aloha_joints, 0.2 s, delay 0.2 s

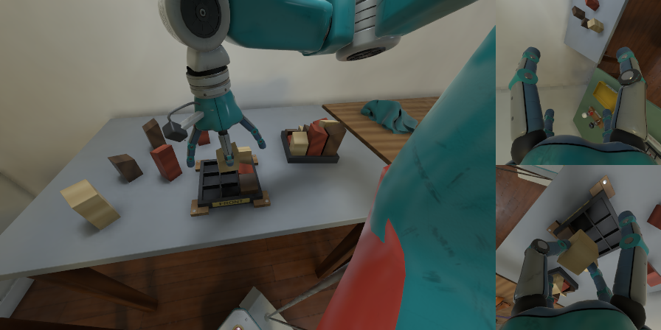R joints 45 48 -57 119 64 -101 103, 349 -220 140, -5 -9 -99, 86 -50 1, 36, tips 0 -24 122, 75 0 122, 0 25 122, -75 0 122. L joints -13 42 62 140 -73 94 -132, 264 404 393, 65 -55 -52, -75 -55 -36, 126, tips 0 73 123, 73 0 123, 0 -73 123, -73 0 123. Torso joints 514. Base. Head -46 43. Camera 134 -59 353, 51 -52 -68, -72 -70 0
[-0.227, 0.728, 1.079, 2.435, -1.280, 1.648, -2.310, 1.00, 0.000, 0.073, 0.123, 0.073, 0.000, 0.123, 0.000, -0.073, 0.123, -0.073, 0.000, 0.123, 0.788, 0.830, -0.991, 2.080, 1.121, -1.769, 1.794, 0.28, 0.000, -0.024, 0.122, 0.075, 0.000, 0.122, 0.000, 0.025, 0.122, -0.075, 0.000, 0.122, 0.514, 0.000, 0.000, 0.000, -0.799, 0.749]

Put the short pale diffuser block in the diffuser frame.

[-0.226, 0.731, 1.081, 2.434, -1.278, 1.648, -2.307, 1.00, 0.000, 0.073, 0.123, 0.073, 0.000, 0.123, 0.000, -0.073, 0.123, -0.073, 0.000, 0.123, 0.759, 0.789, -1.042, 1.993, 1.070, -1.719, 1.865, 0.16, 0.000, -0.003, 0.111, 0.076, 0.000, 0.122, 0.000, -0.006, 0.105, -0.076, 0.000, 0.122, 0.513, 0.000, 0.000, 0.000, -0.799, 0.749]
